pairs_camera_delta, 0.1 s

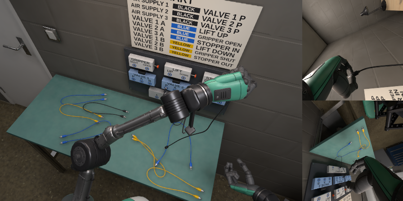R 335 255 849, -15 -81 57, -59 54 61, 29, tips 15 25 125, 24 69 126, 6 69 125, -10 41 66, -21 39 59. L 244 -72 585, 49 -59 63, -85 -17 50, 2, tips 18 -34 107, 18 -57 107, 7 -45 63, -10 -43 56, -22 -41 51. Base. Camera 1104, -1 -59 -80

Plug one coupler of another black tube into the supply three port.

R: position x=+0 y=+0 z=+0 grip=+1 thumb thumb_x=+0 thumb_y=+0 thumb_z=+0 index index_x=+0 index_y=+0 index_z=+0 middle middle_x=+0 middle_y=+0 middle_z=+0 ring ring_x=+0 ring_y=+0 ring_z=+0 little little_x=+1 little_y=+0 little_z=-1 | L: position x=-1 y=-1 z=+0 grip=-2 thumb thumb_x=+0 thumb_y=-4 thumb_z=-1 index index_x=+1 index_y=+4 index_z=-2 middle middle_x=+0 middle_y=+0 middle_z=+0 ring ring_x=+0 ring_y=+1 ring_z=+1 little little_x=+0 little_y=+0 little_z=+0
